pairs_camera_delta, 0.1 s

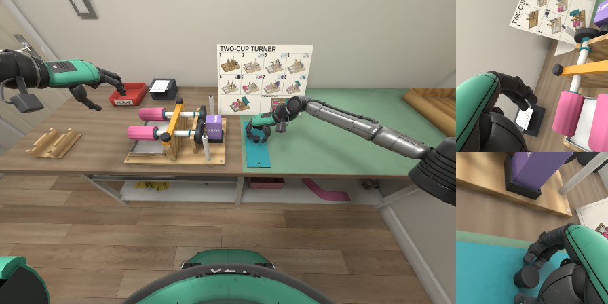R 122 -59 645, 0 61 79, -87 -40 30, 38, tips 15 20 124, 24 73 126, 6 73 126, -10 40 66, -22 39 60. L -349 -157 446, -7 24 97, -69 69 -23, 63, tips 15 -8 124, 23 -85 125, 6 -86 125, -10 -41 66, -22 -39 59. Base. Head 0 46. Camera 494, 0 -62 -78

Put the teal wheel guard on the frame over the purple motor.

R: position x=+0 y=+2 z=+1 thumb thumb_x=+0 thumb_y=+0 thumb_z=+0 index index_x=+0 index_y=+0 index_z=+0 middle middle_x=+0 middle_y=+0 middle_z=+0 ring ring_x=+0 ring_y=+0 ring_z=+0 little little_x=+0 little_y=+0 little_z=+0 | L: grip=+1 thumb thumb_x=+0 thumb_y=+1 thumb_z=+0 middle middle_x=+0 middle_y=+0 middle_z=+0 ring ring_x=+0 ring_y=+0 ring_z=-1 little little_x=+0 little_y=+0 little_z=+0 | base forward=+0 left=+0 turn_left=+0.0
